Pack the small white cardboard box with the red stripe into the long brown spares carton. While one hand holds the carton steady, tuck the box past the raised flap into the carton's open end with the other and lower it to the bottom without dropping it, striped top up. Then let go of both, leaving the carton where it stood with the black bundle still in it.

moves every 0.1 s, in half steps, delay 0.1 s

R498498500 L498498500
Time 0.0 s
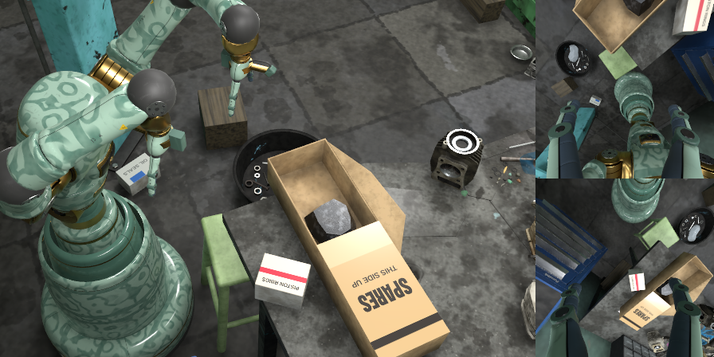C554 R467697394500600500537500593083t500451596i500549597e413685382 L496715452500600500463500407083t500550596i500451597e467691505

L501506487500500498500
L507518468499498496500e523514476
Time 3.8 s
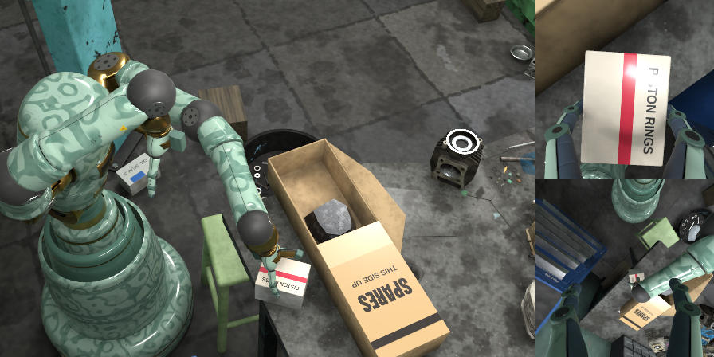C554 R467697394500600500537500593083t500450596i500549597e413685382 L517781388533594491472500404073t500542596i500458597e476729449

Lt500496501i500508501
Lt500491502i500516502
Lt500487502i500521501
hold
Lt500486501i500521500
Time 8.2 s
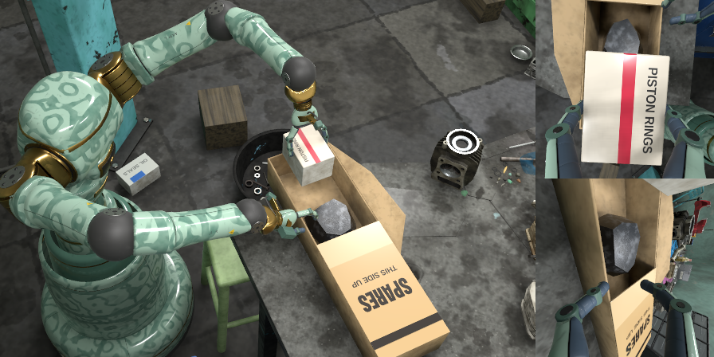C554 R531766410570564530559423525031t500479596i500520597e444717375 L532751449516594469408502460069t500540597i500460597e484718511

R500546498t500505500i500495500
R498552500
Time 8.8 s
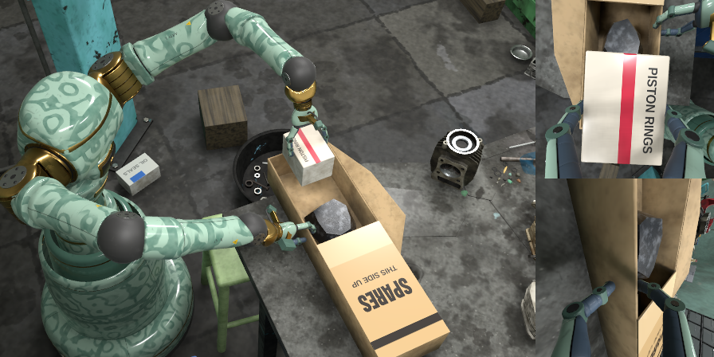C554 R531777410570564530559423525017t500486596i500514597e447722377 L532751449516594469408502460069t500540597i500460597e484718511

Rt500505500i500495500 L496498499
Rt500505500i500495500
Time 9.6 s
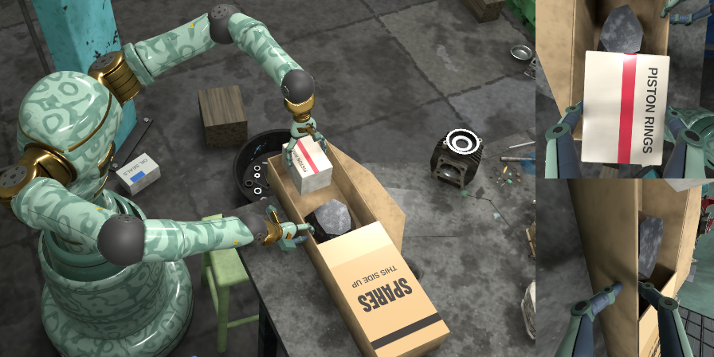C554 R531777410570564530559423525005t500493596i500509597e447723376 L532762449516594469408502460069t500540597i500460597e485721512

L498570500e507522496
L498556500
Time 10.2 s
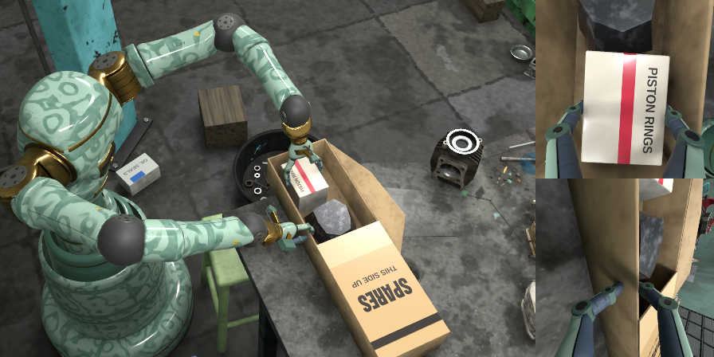C554 R531778410570564530559424525005t500494596i500509597e447723376 L532779449516594469408502460069t500540597i500460597e487728513

hold
hold
Lt500494501i500511501
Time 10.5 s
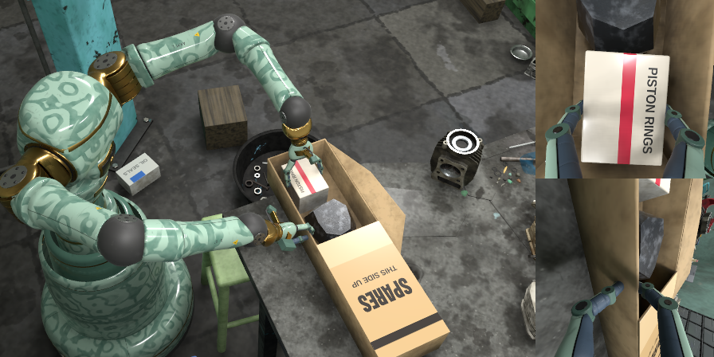C554 R531778410570564530559424525005t500494596i500509597e447723376 L532779449516594469408502460071t500541597i500459597e487728513

Lt500501500i500501500
Lt500502500i500498500
Lt500504500i500496500
Lt500504500i500496500
hold
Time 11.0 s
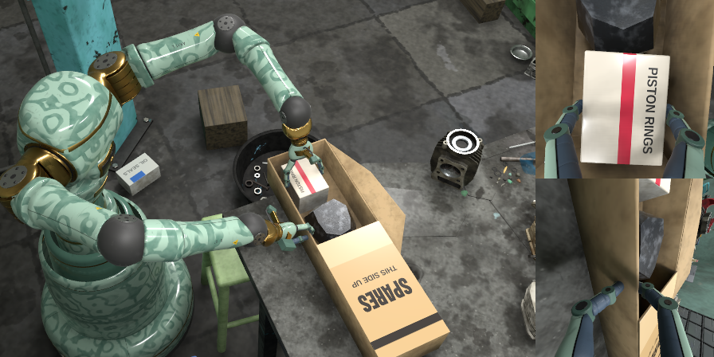C554 R531778410570564530559424525005t500494596i500509597e447723376 L532779449516594469408502460077t500544597i500456597e487728513

Lt500502500
Li500499500
Rt500505498i500490496 L498484498
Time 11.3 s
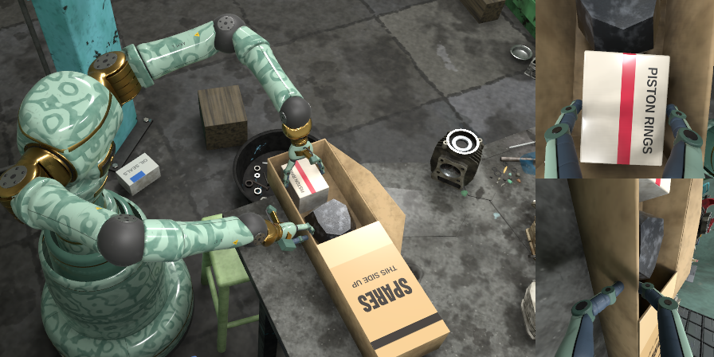C554 R531778410570564530559424525005t500494596i500509597e447723376 L532779449516594469408502460082t500547597i500454597e487728513

Rt500501500i500499500 L498462498
Rt500498500i500502500 L496434499
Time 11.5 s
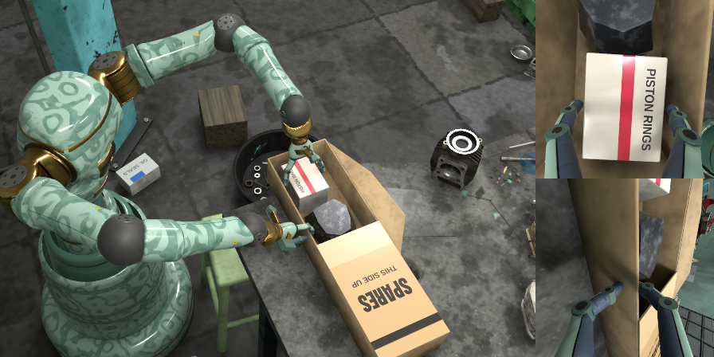C554 R531777410570564530559423525006t500494596i500510597e447723376 L532776449516594469408502460083t500547597i500454597e487727513

Rt500496500i500504500 L494410501
R496488501t500488500i500509499 L487400505t500503500i500497500e487460499
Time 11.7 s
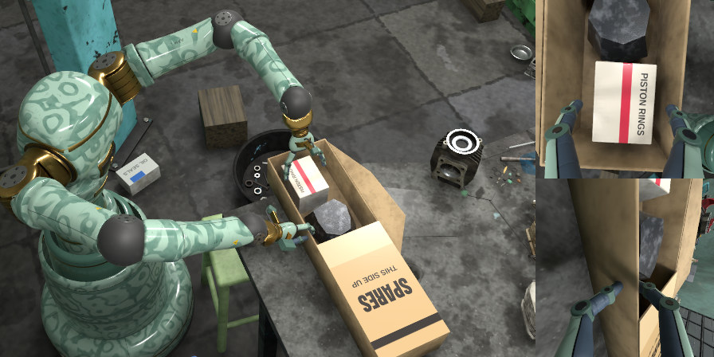C554 R531778410570564530559423525009t500492596i500512597e447723376 L531769449516594469408503460083t500547597i500454597e486725513

R496466501t500474500i500523499 L475400508e482456504
R492442502t500468500i500530499 L467414509
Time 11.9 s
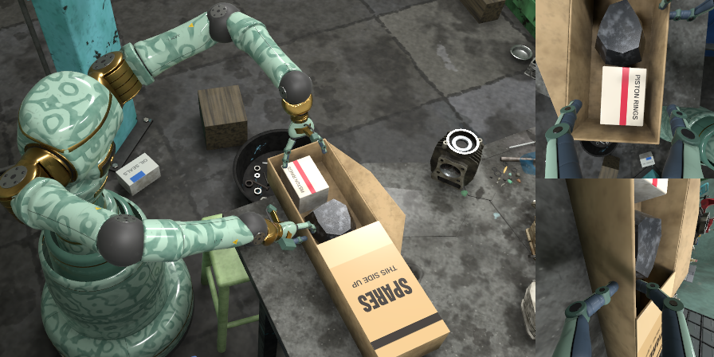C554 R531776410570564530559423525021t500485596i500516597e446723376 L530758450516594469408503460083t500549597i500452597e485721513

R486420501t500471500i500529500 L468438511
R476414501 L476464510
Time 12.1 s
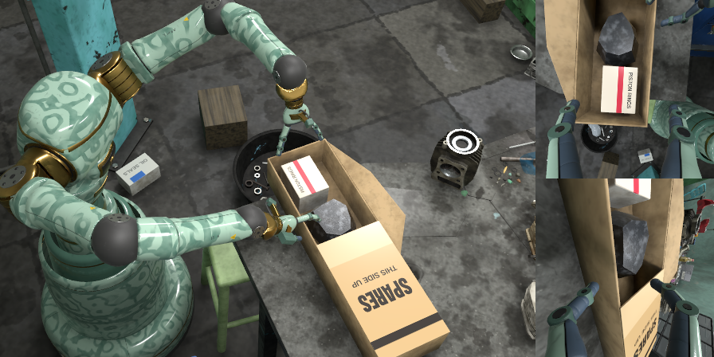C554 R530766410571564530559423525071t500459597i500540598e443719374 L526748451516594469408503460083t500550597i500450597e482716516

R461418501t500492499
R455432502
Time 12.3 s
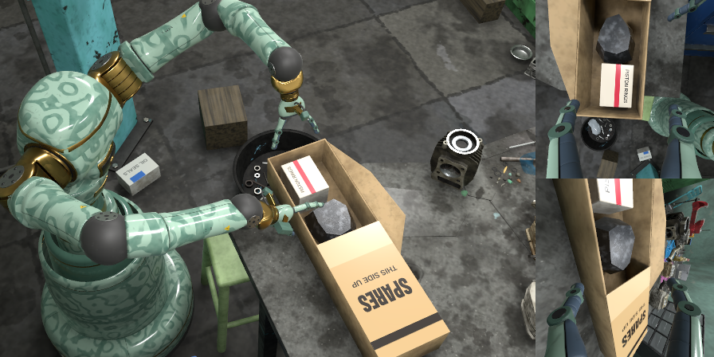C554 R526757410571564530559423525083t500452596i500549597e439714372 L525747452516594469408502460083t500550597i500450597e481715516

R461450501t500499500
R473472500 L498498498
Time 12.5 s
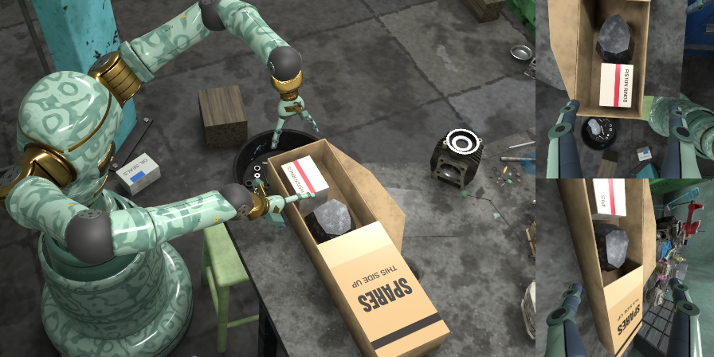C554 R522751410571564530559423525083t500451596i500549597e435710371 L525747452516594469408502460083t500550597i500450597e481715516

R486488501
hold
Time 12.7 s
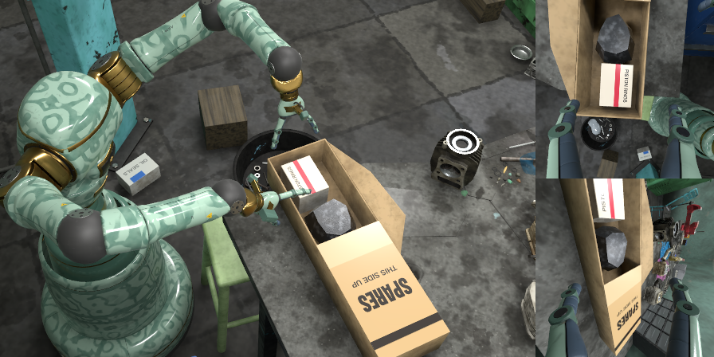C554 R521750410571564530559423525083t500450596i500549597e434709370 L525747452516594469408502460083t500550597i500450597e481715516

hold
hold
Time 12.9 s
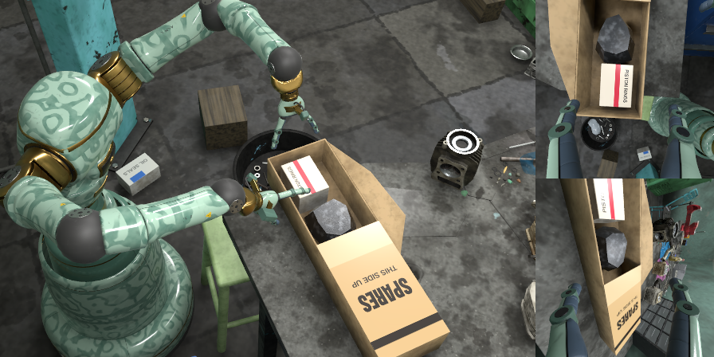C554 R521750410571564530559423525083t500450596i500549597e434709370 L525747452516594469408502460083t500550597i500450597e481715516

hold
hold
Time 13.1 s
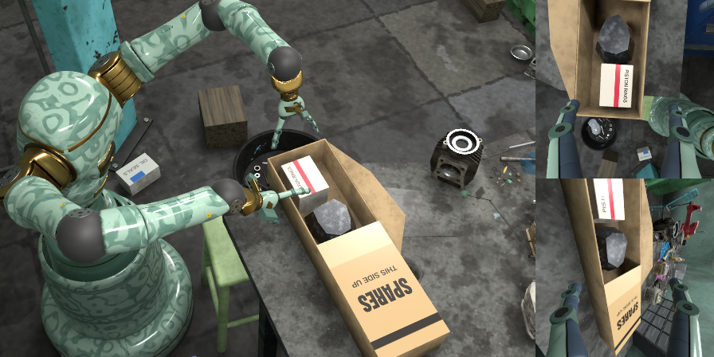C554 R521750410571564530559423525083t500450596i500549597e434709370 L525747452516594469408502460083t500550597i500450597e481715516

hold
hold
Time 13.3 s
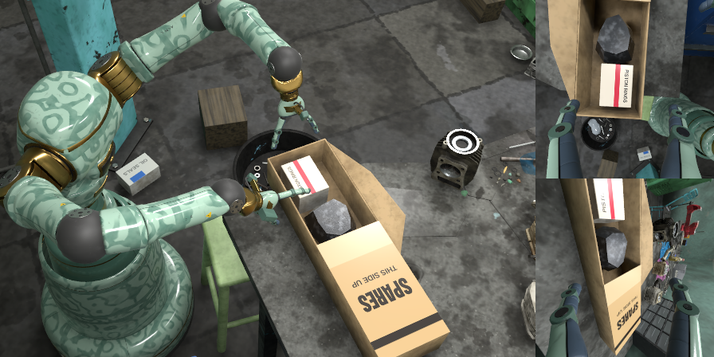C554 R521750410571564530559423525083t500450596i500549597e434709370 L525747452516594469408502460083t500550597i500450597e481715516

hold
hold
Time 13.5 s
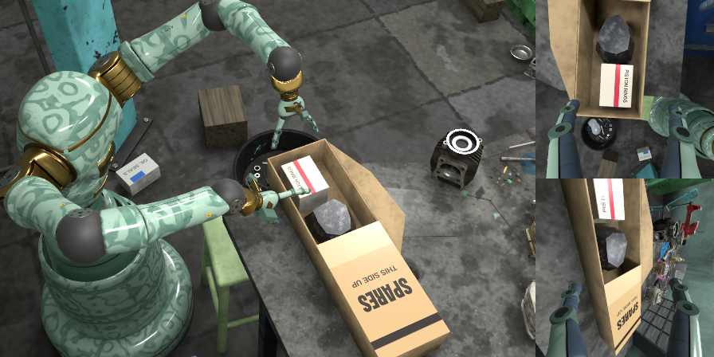C554 R521750410571564530559423525083t500450596i500549597e434709370 L525747452516594469408502460083t500550597i500450597e481715516

done
